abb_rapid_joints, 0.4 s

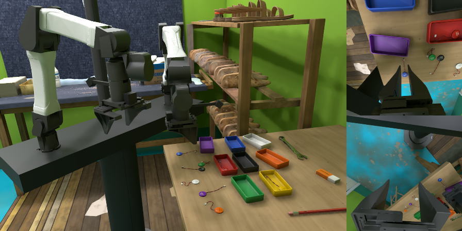R joints 21 9 98 73 90 20, 312 -187 162, 1 0 -100, -1 100 0, 75. L joints 41 37 83 59 90 -87, 405 57 51, 0 0 -100, 79 -62 0, 18. Camera 946 -594 449, -66 67 -34, 73 68 -5
T_ROB_R: MoveAbsJ [21.0,9.3,97.6,72.6,89.9,20.3], vmax, fine, tool0;
T_ROB_R: g_MoveTo 75.0;
T_ROB_L: MoveAbsJ [41.1,37.5,83.4,59.1,90.1,-87.1], vmax, fine, tool0;
T_ROB_L: g_MoveTo 17.5;

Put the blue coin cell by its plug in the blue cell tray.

T_ROB_L: MoveAbsJ [41.1,38.4,84.3,57.0,90.0,-88.6], vmax, fine, tool0;
T_ROB_L: g_MoveTo 17.4;
